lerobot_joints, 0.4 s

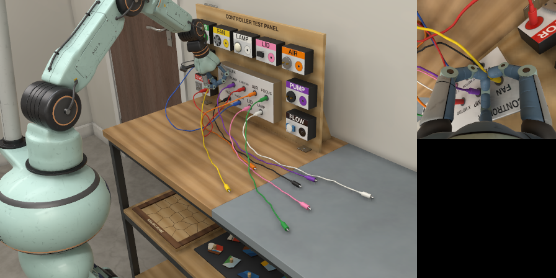R joints -15 41 79 -15 32 9, 661 149 139, 39 -1 -92, 88 30 37, 3, tips 0 -7 130, 12 5 131, -9 3 130. Torso joints 290. Base. Camera -433 -1264 828, 53 72 -45, 79 -62 -7
{"j1.pos": -14.9, "j2.pos": 40.5, "j3.pos": 78.9, "j4.pos": -15.3, "j5.pos": 32.4, "j6.pos": 8.7, "grip.pos": 2, "thumb_x.pos": 0.0, "thumb_y.pos": -6.9, "thumb_z.pos": 130.4, "index_x.pos": 11.5, "index_y.pos": 4.5, "index_z.pos": 130.6, "middle_x.pos": -8.6, "middle_y.pos": 2.7, "middle_z.pos": 129.7, "t1.pos": 290.3, "forward.pos": 0.0, "left.pos": 0.0, "turn_left.pos": 0.0}

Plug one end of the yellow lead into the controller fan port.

{"j1.pos": -15.1, "j2.pos": 38.6, "j3.pos": 81.2, "j4.pos": -15.3, "j5.pos": 32.3, "j6.pos": 8.9, "grip.pos": 17, "thumb_x.pos": 0.0, "thumb_y.pos": -20.2, "thumb_z.pos": 132.8, "index_x.pos": 17.1, "index_y.pos": 10.3, "index_z.pos": 132.9, "middle_x.pos": -17.0, "middle_y.pos": 9.7, "middle_z.pos": 132.2, "t1.pos": 290.2, "forward.pos": -0.2, "left.pos": 0.0, "turn_left.pos": 0.0}
